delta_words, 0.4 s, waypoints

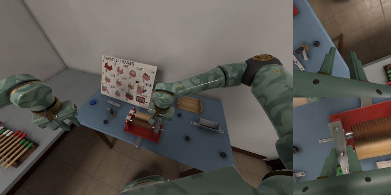R 65 470 251, 0 100 -2, -94 0 33, 21. L -317 393 191, 1 100 1, -87 1 -50, 28. Base. Camera 588, 0 74 67, 100 0 0

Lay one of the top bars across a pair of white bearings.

R down 9 tipleft 1 close 21 L right 1 B500500500
